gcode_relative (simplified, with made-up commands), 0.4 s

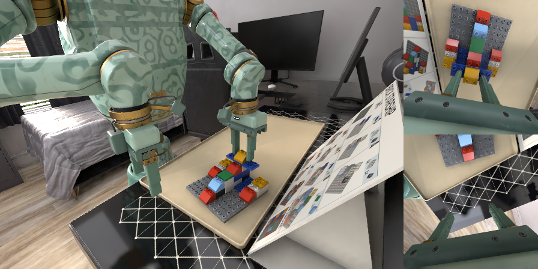R 402 -199 135, -1 0 -100, 99 -10 -1, 80. L 450 61 97, 0 0 -100, -99 10 0, 41. Base. Camera 730 -321 372, -69 59 -42, 67 74 -7

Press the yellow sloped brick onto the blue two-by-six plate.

T2 G91 G1 X-0.1 Y4.6 Z10.9
